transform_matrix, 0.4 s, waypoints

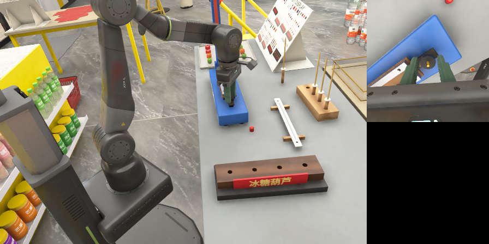R 478 -173 95, 0 0 -100, -97 -25 0, 35. Base. Camera -206 -726 664, 50 63 -60, 70 -70 -15
matrix: 0.247 -0.969 -0.004 0.478 -0.969 -0.247 0.000 -0.173 -0.001 0.004 -1.000 0.095; gripper: 0.035
base: 0.000 0.000 0.000

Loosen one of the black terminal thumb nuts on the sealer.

matrix: -0.550 -0.835 0.004 0.478 -0.835 0.550 0.002 -0.173 -0.003 -0.002 -1.000 0.095
